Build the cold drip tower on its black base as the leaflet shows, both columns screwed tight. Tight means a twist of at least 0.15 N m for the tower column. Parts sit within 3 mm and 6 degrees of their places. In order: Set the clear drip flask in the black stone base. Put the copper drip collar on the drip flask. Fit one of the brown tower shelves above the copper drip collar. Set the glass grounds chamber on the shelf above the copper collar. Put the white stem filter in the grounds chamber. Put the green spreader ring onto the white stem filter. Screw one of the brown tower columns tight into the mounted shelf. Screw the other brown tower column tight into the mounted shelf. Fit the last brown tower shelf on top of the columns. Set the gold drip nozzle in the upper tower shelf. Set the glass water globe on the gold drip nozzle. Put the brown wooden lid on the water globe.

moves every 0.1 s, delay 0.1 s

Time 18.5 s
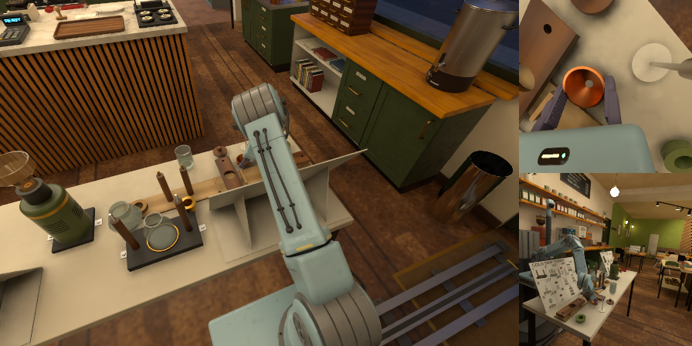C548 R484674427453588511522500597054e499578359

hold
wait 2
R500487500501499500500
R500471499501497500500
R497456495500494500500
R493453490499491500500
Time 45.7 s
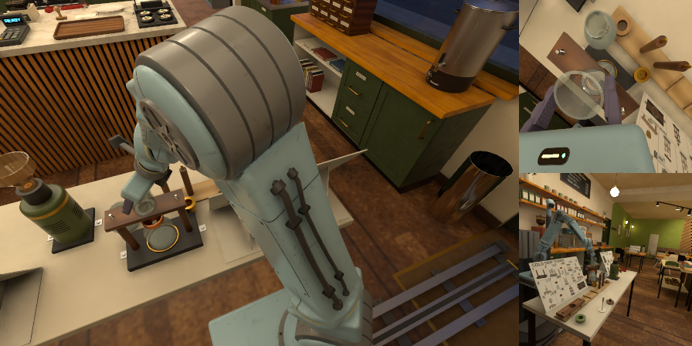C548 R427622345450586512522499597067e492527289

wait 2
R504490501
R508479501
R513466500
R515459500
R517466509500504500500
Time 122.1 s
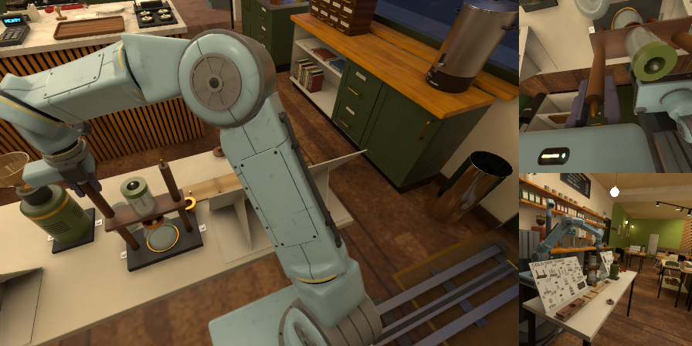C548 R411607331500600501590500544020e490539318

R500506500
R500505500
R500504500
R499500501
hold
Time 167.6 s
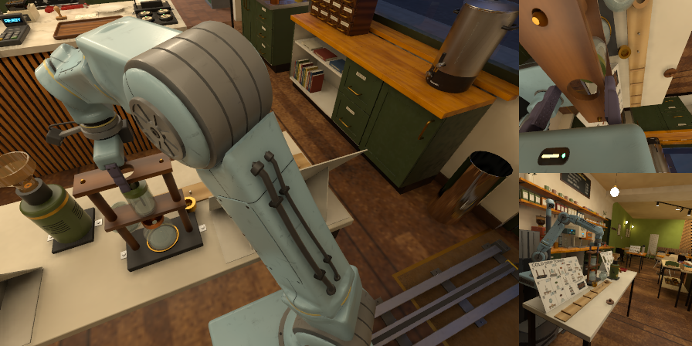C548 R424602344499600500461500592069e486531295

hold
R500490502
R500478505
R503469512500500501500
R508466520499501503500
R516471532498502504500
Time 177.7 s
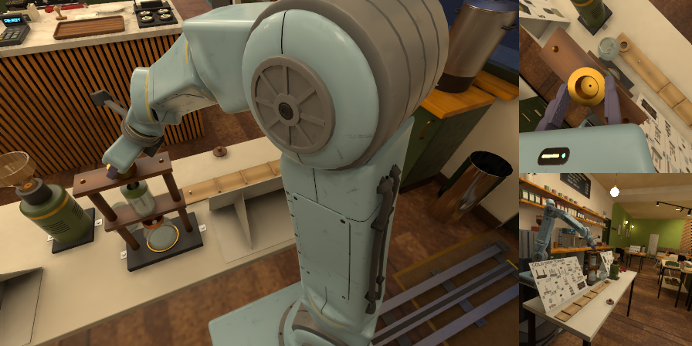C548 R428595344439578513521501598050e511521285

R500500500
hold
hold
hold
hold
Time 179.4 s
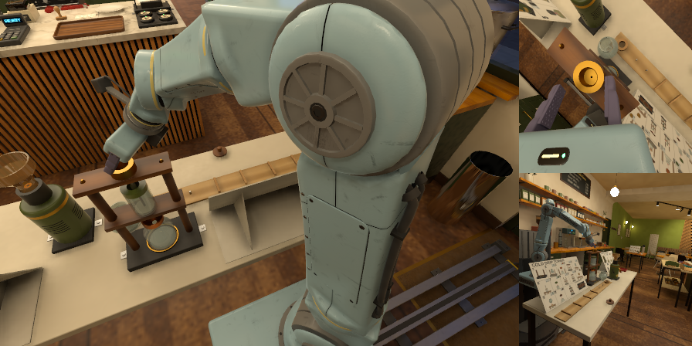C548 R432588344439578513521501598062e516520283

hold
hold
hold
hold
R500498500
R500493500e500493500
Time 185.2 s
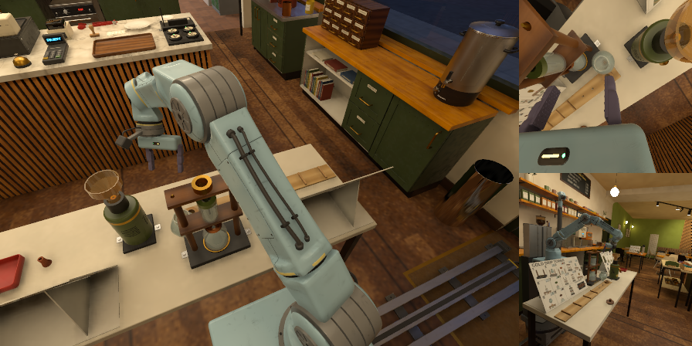C548 R425632367496589454400500508071e479557333

R500553501
R500551501
R500551500
R500548500
R500538500
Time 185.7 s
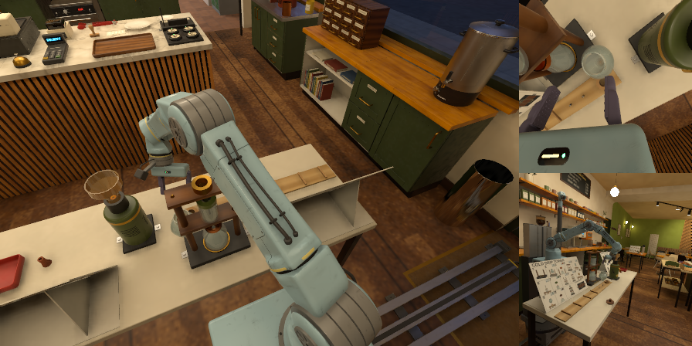C548 R425661368498589454400500505071e473570340

R500526500
R500513499
R500504500
hold
hold
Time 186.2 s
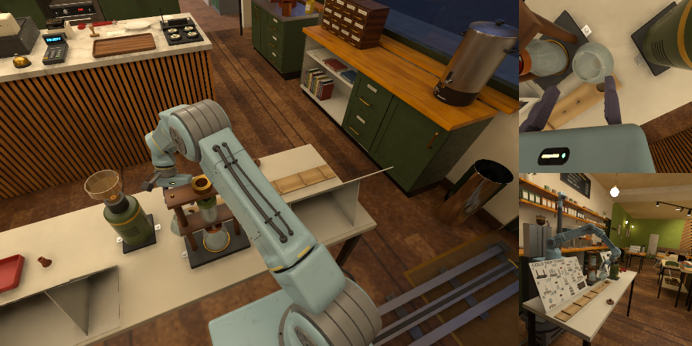C548 R425670368497589455400499505071e471577343

hold
hold
R501511495
R501522491
R502526489
R503524489
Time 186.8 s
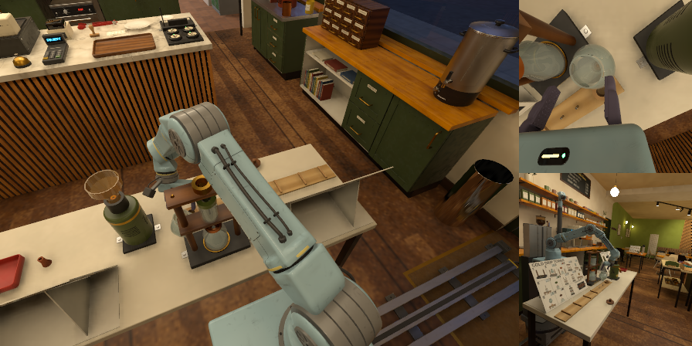C548 R425676366497589455400499505071e470579343

R503519491
R502512494
R501506497500500499500
R500502499
hold
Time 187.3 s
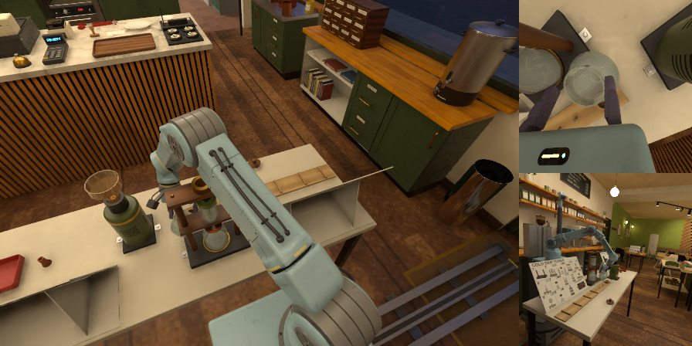C548 R426684362498589455400500505071e468582343

hold
R501500500500500500460
R500500500500500500460
R500500500500500500460
R500500500500500500460
R500500500500500500490
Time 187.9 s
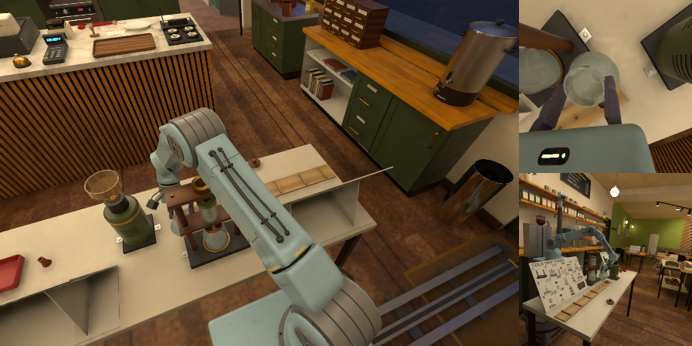C548 R426684362498589455400500505056e468582343

R500500500500500500490
R500500500500500500490
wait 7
R501500501
hold
hold
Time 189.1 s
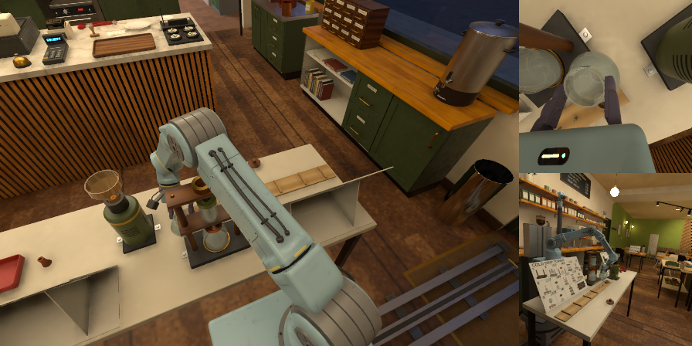C548 R426684362498589454400500505055e468582344

hold
R500487500
R499474502500501500500
R495467509500507500500
R491465518500513500500
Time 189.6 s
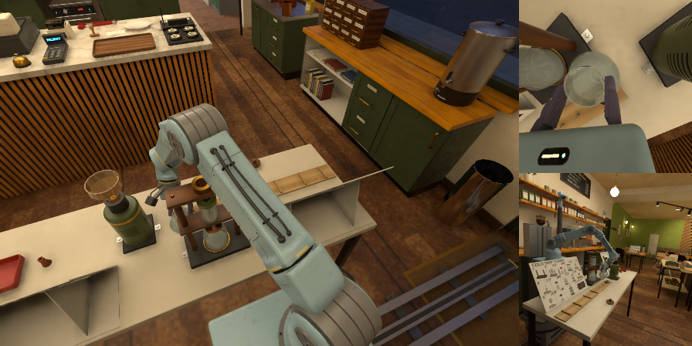C548 R426678362497589455400500506055e469578342

R490457520500519500500
R492450515500524500500
R494445509500525500500
R497445503500525500500
R498444501500525500500
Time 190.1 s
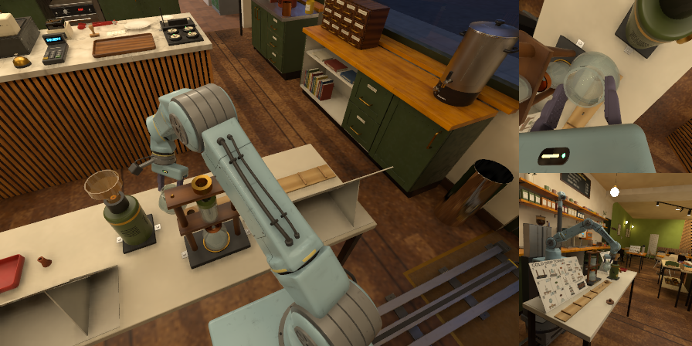C548 R422654370481589459409500542055e475565338

R498444501499524500500
R498444502499524500500
R499445502500524500500
R501445501500525500500
R504445501500527500500
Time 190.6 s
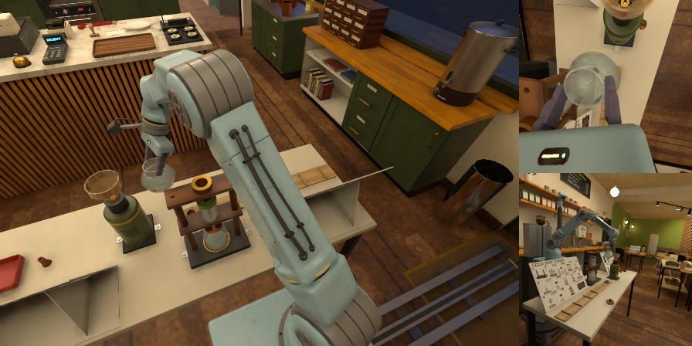C548 R421623371464589472438500579055e483546324

R513449497500529500500
R523454493500531500500
R535464490500531500500
R544475487500530500500
R550485484499528500500
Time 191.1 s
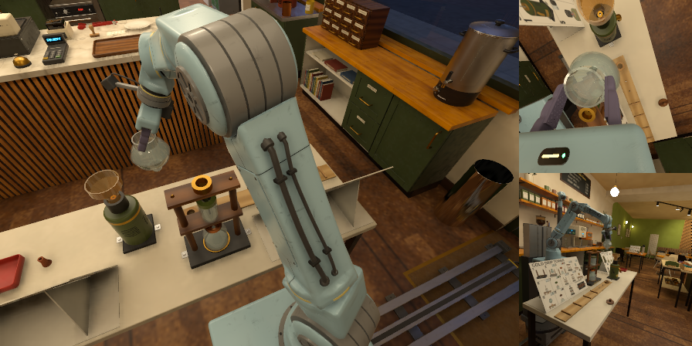C548 R431598369454589495489500599055e495530304

R552492483499526500500
R551497484500525499500
R549499484500523499500
R536505488499516500500
R521511494499510500500
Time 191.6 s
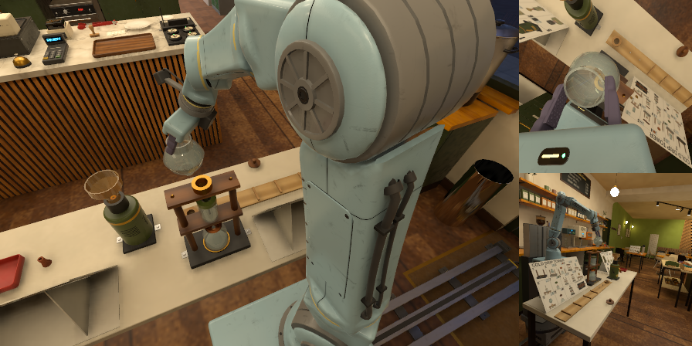C548 R459594360457589518538499592055e519520285

R508509498
R502503498
hold
hold
hold
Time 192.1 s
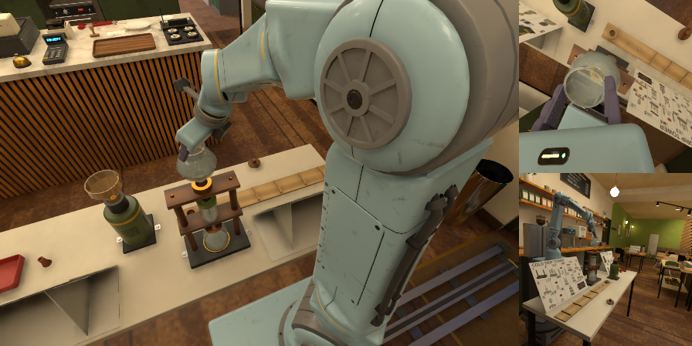C548 R464597358459589521546500589055e522519282

R500501500
R500504500
R500506500
R500506500
R500505500
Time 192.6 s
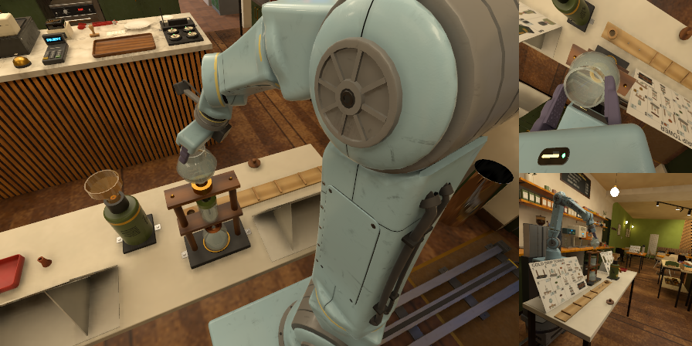C548 R464599358459589521546500589055e522519283

R500505499
R500505499
R500505500
R500505500
R500505500
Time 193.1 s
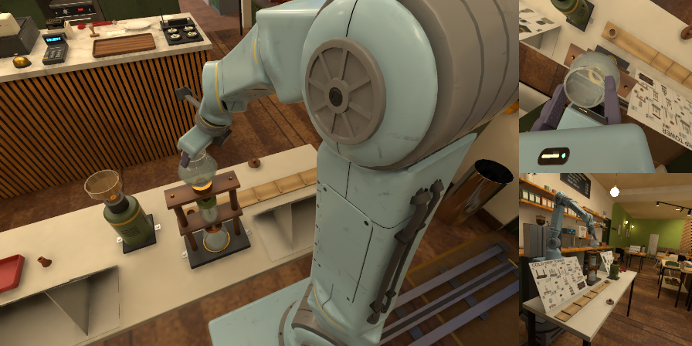C548 R464602358459589521546500589055e520519283

R500505500
R500505500
R500505500
R500505500
hold
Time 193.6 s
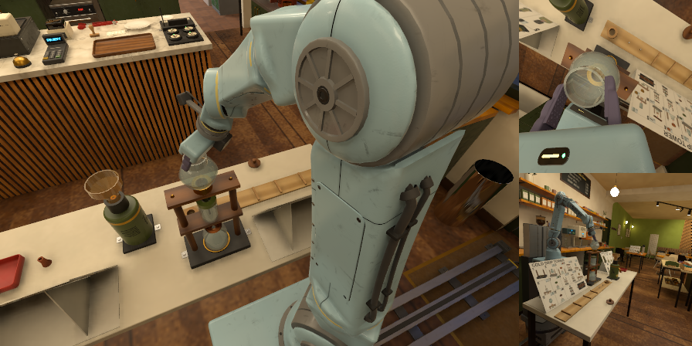C548 R464605358459589521546500589055e519520285

R500500500
hold
hold
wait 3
R500500500500500500512
hold
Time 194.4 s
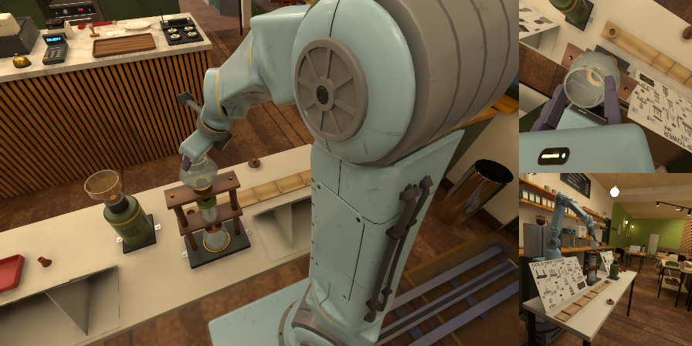C548 R464605358459589521546500589055e519520285

hold
hold
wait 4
R500500499
hold
hold
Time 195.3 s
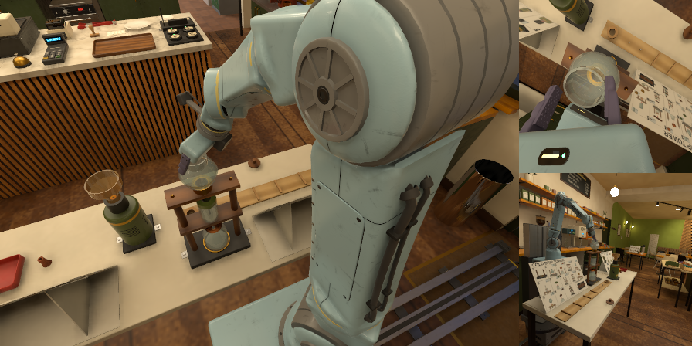C548 R464605358459589521546500589067e519520285

hold
R504490500
R507478500
R509463499500501500500
R509457501
R510470514501502500500
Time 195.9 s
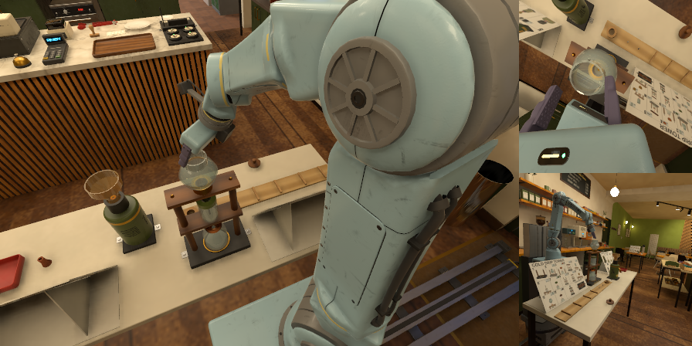C548 R467596358459589521547500588067e524519281

R512490529501503501500
R513511540500503501500
R515522543500503500500
R516527545501502500500
R516528545501502501500
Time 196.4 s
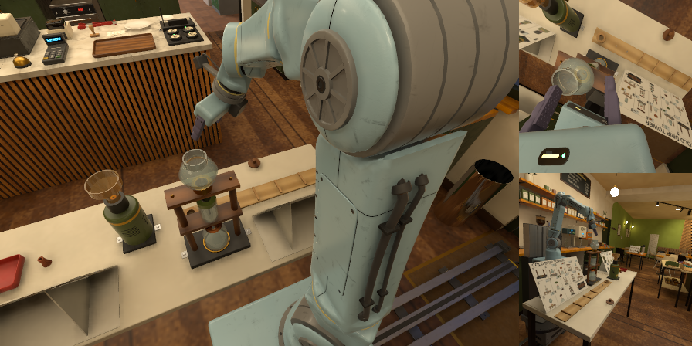C548 R473592373459588524551500586067e518520288

R516527544501503501500
R516527544
R516527544501502500500
R516527544501503501500
R516527544501503501500
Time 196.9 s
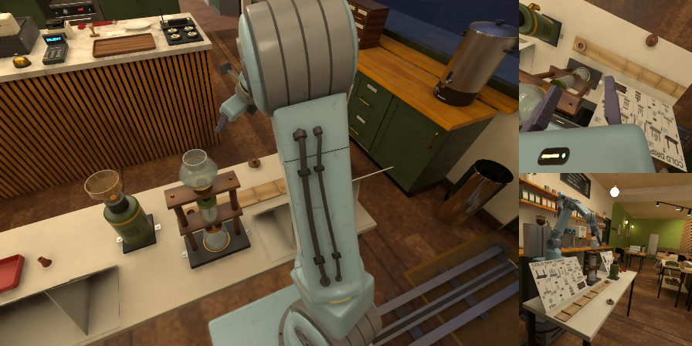C548 R482607397460588526554500584067e507529310

R516528545500503501500
R515527544
R515527543501502500500
R515528543501503500500
R515530542501503501500
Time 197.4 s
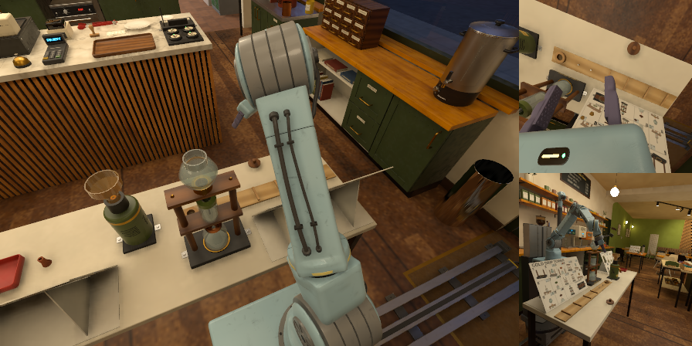C548 R491622422460587528558500581067e504543334

R514534540501503501500
R512538535501503501466
R509543528
R508548523501503500500
R505551516501503500500
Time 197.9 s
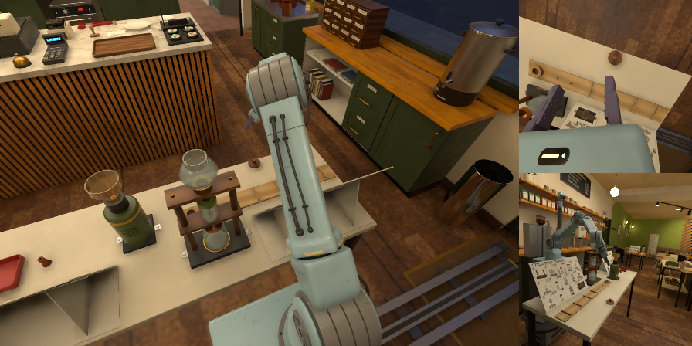C548 R499642442460587530562501579059e507563353

R502552509501503501500
R501553504501503501500
R500554501501502500500
R499553500501502500500
R499550499501503500500
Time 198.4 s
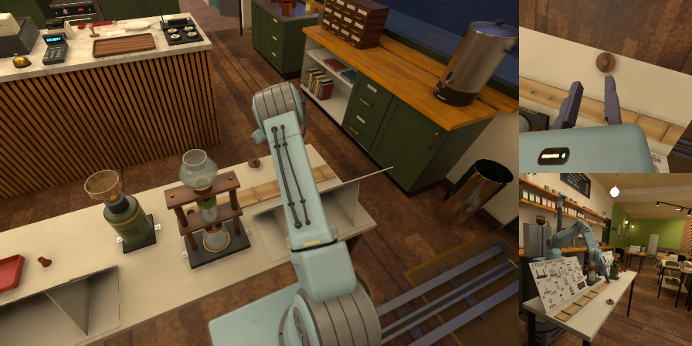C548 R500671447461586534566500575033e509581364

R500539499
R500529499500501500500
R500514500
R499504500
hold
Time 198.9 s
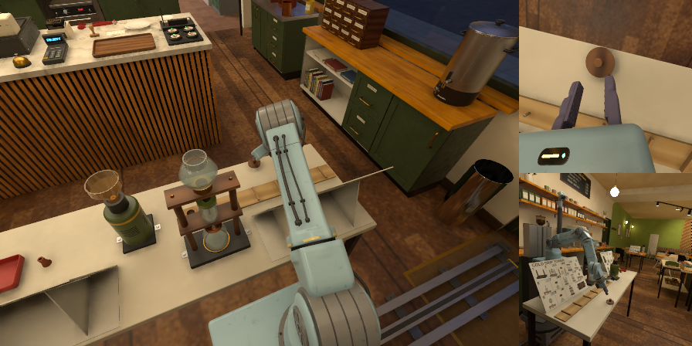C548 R500690447462586535568500573033e510592368

hold
R496510504
R491520507
R488526508
R489522507
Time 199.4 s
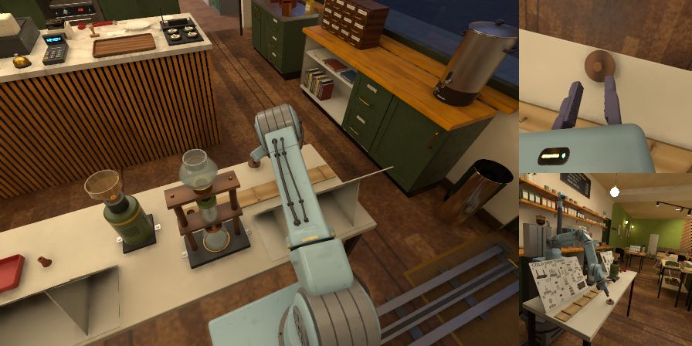C548 R498695448462586535568500573033e510597369

R492517505
R494512504
R496506502
hold
hold
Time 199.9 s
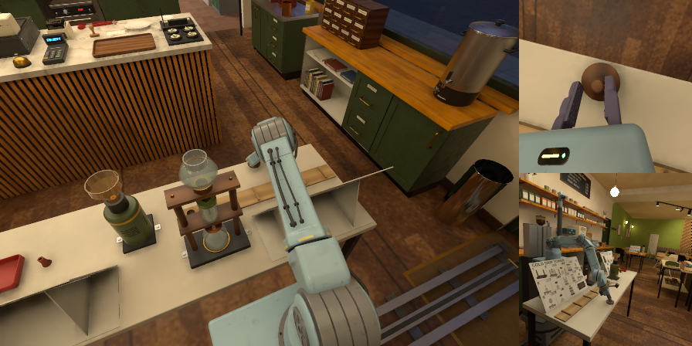C548 R494703451462586535568500573033e508607371

hold
R500500500500500500467
hold
hold
hold
hold
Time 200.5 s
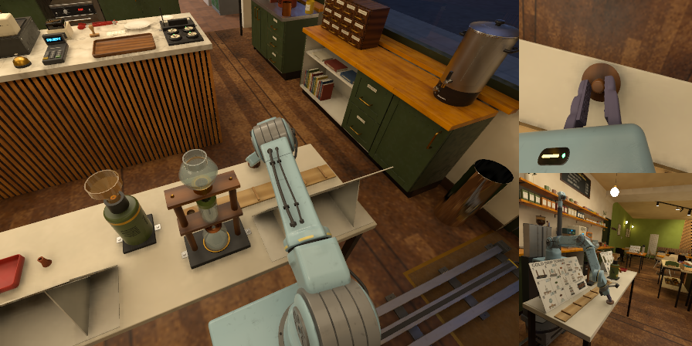C548 R494703451462586535568500573017e508607371

hold
hold
hold
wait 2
R500486500
R500470500
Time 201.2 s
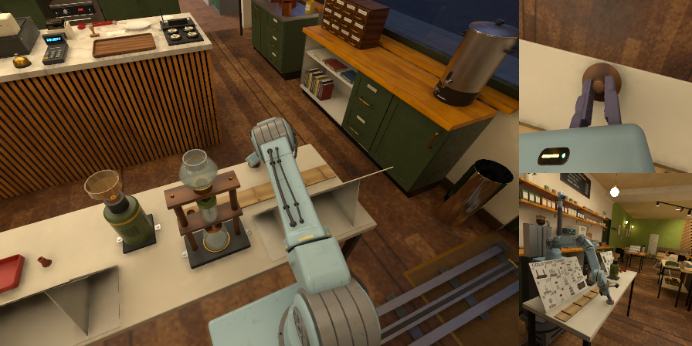C548 R494703451462586535568500573016e508607371

R500457500500499500500
R500450500500498500500
R500446499500497500500e495465490
R499445498500497500500e494465487
R497447494500498500500
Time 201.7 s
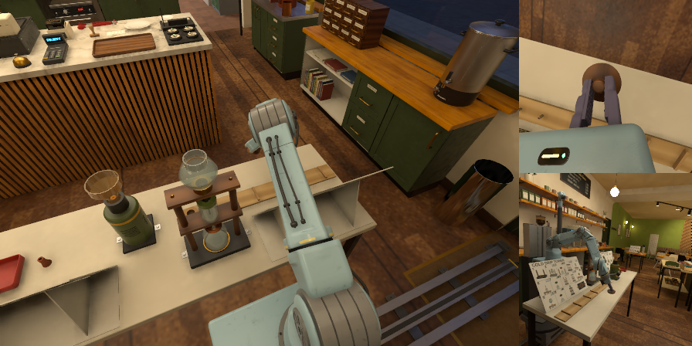C548 R494680451461585535566499575016e506590366

R496448487499498500500
R494450479499497500500
R491453474500497500500
R488459467500498500500
R487462462500498500500
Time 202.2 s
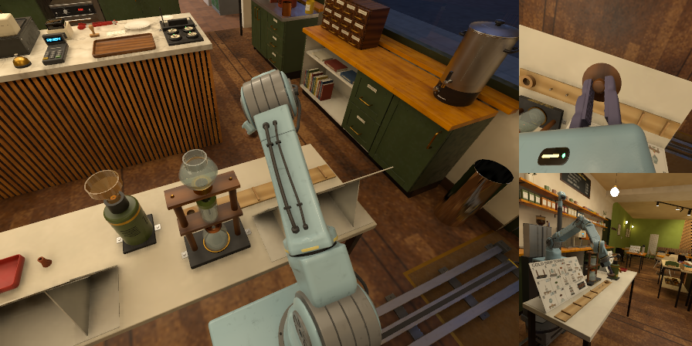C548 R491652442460585533562500578016e503568355

R486465460499497500500
R486467458499497500500
R486467457
R486467458500498500500
R486468459500497499500
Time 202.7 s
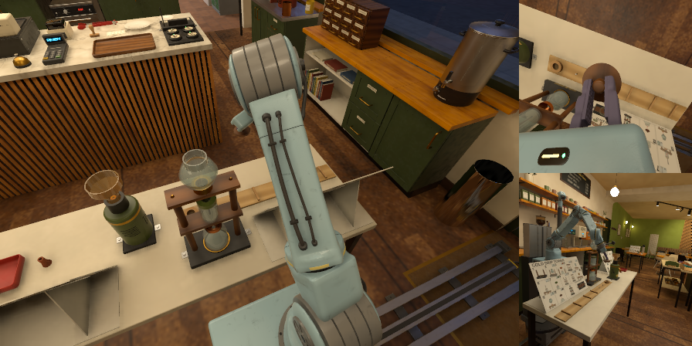C548 R484632420458585531559500581016e501545335

R485468458499497499500
R485468458499498500500
R486467458499498500500
R486467457500497500500
R486467458500497500500
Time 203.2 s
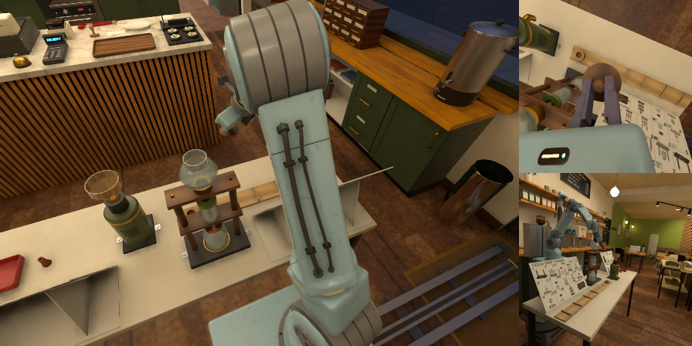C548 R476614397457585529556500583016e504530312

R486467459
R486467458499498500500
R485467457499497500500
R486468458500497499500
R486467458500498499500
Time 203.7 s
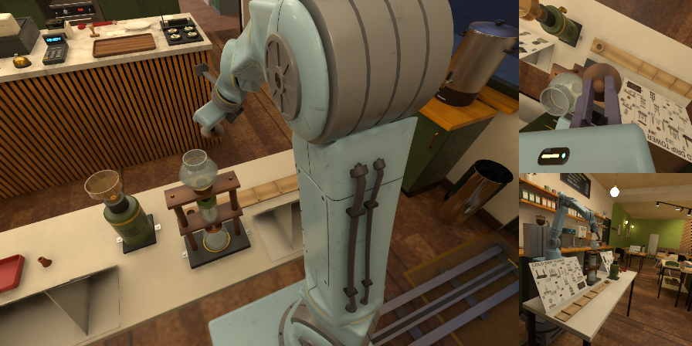C548 R469596374455585527552500586016e516521289

R486470459499498500500
R489489467499497500500
R491510476500497500500
R494521486
R499522495
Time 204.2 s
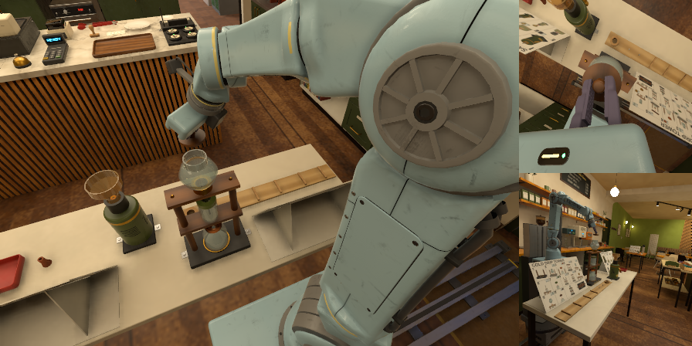C548 R462587354455586525547500588016e529518278

R500515500
hold
hold
hold
hold
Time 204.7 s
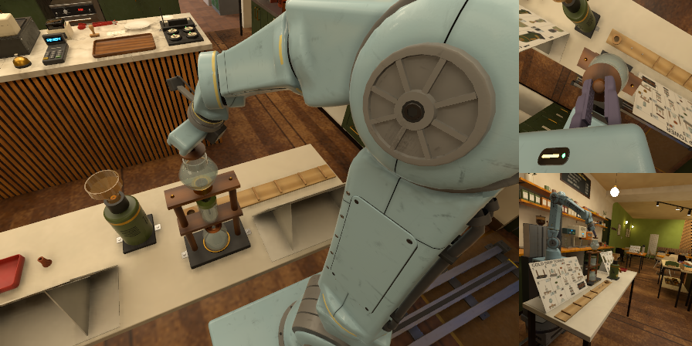C548 R462594353454586525547500588016e527519279

R500502500
R500505501
R500506501
R500505500
R500505500
R500506501
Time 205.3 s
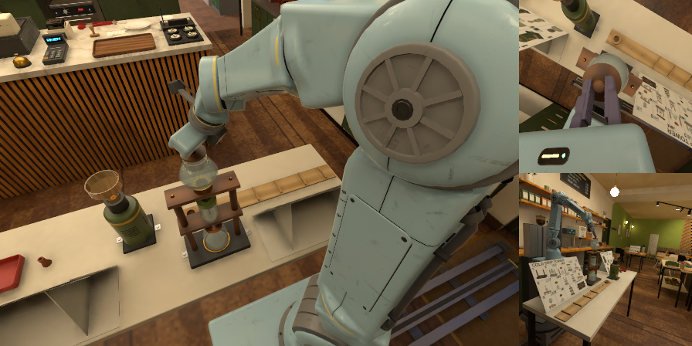C548 R462596353454586525547500588016e526519279

R500506500
R501506500
R500505500
R500504500
R500500500
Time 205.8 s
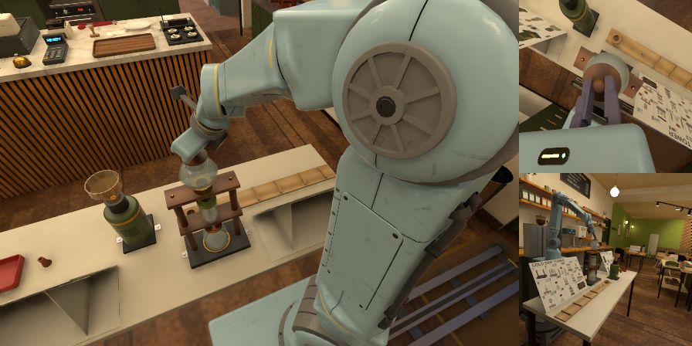C548 R462599354454586525547500588016e525519280

hold
hold
hold
hold
hold
R500500500500500500512
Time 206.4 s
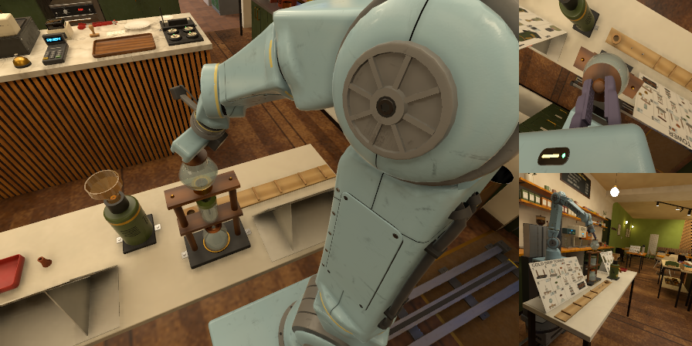C548 R462599354454586525547500588016e525519280

hold
hold
hold
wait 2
R504489500
R509477499
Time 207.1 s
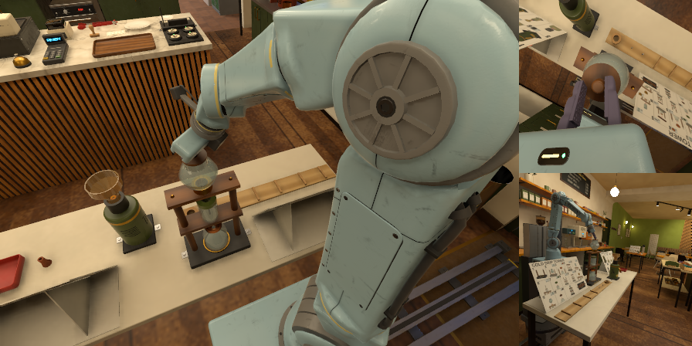C548 R462599354454586525547500588028e525519280

R518466498
R523461499
R523468500
R519479501
R511490501
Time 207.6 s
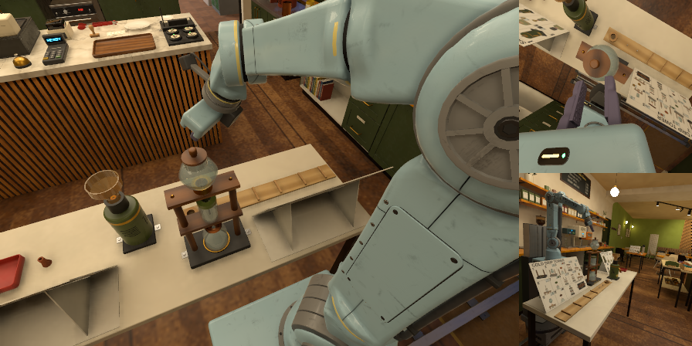C548 R471582353454585525547500588028e536519274

hold
hold
hold
hold
hold
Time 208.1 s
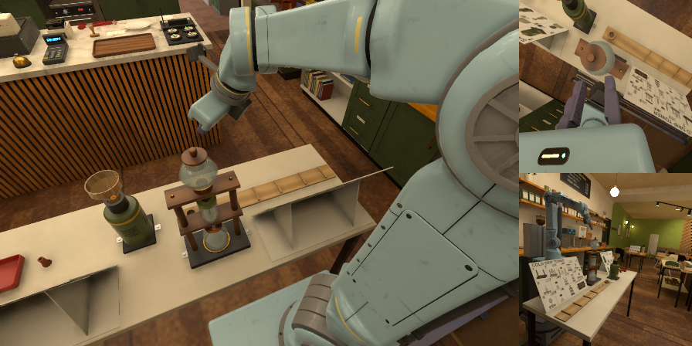C548 R474580353454586525547500588028e539519273

hold
hold
hold
hold
hold
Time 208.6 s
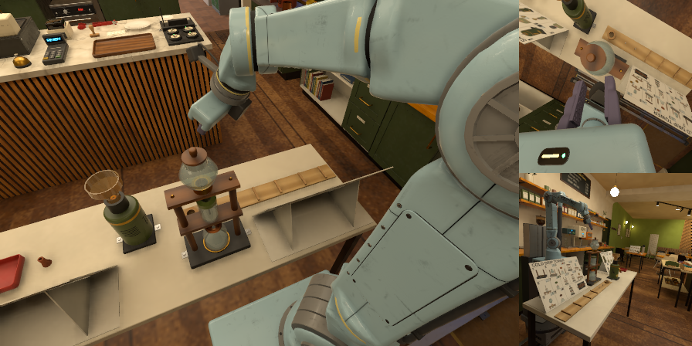C548 R474580353454586525547500588028e539519273

done
